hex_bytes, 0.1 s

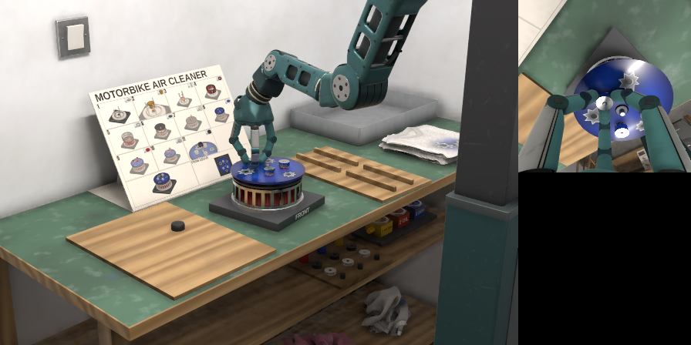R -14 624 1724, 0 100 0, 90 0 -44, 23, tips 0 -20 152, 17 10 152, -17 10 152. Base. Camera 1541, 0 36 93, 100 0 0

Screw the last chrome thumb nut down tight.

7FD7FE7FD7FF8055DDCE68007EF7FE8108087FF800800800800800800
